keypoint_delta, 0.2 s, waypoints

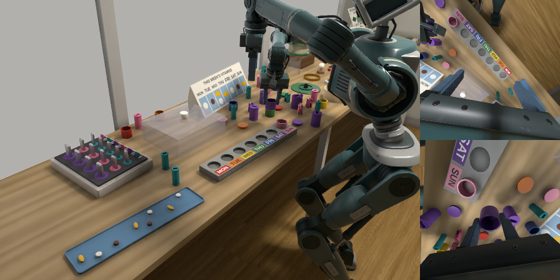R 253 573 1322, 0 98 18, -100 0 1, 42. L 138 359 1073, 0 100 0, -16 0 -99, 110. Base. Camera 685, 0 50 87, 100 0 0

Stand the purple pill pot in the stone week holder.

R497504445489500498510499500 L500500500 B500500500
